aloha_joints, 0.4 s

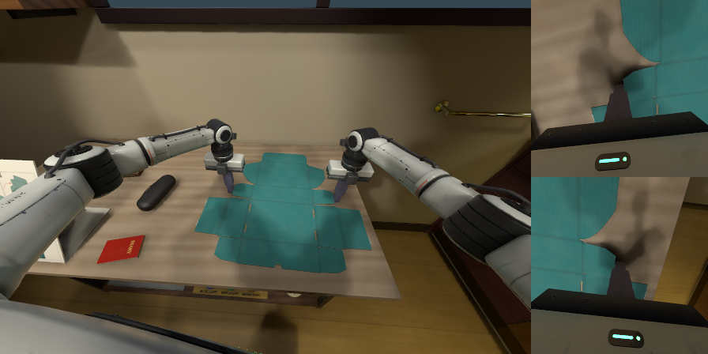R joints 72 11 -74 41 69 -85 22, 616 -160 14, 0 0 -100, 10 -99 0, 0. L joints 73 32 -84 63 79 -81 37, 576 249 13, 0 0 -100, 10 -99 0, 0. Torso joints 375. Base. Head 12 45. Camera 150 17 547, 69 15 -71, 21 -98 0
[1.277, 0.552, -1.462, 1.098, 1.372, -1.417, 0.648, 0.00, 1.254, 0.196, -1.286, 0.710, 1.203, -1.476, 0.386, 0.00, 0.375, 0.000, 0.000, 0.000, 0.209, 0.785]

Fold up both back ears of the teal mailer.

[1.278, 0.589, -1.366, 1.136, 1.472, -1.410, 0.613, 0.00, 1.263, 0.227, -1.184, 0.753, 1.294, -1.501, 0.366, 0.00, 0.375, 0.000, 0.000, 0.000, 0.208, 0.784]
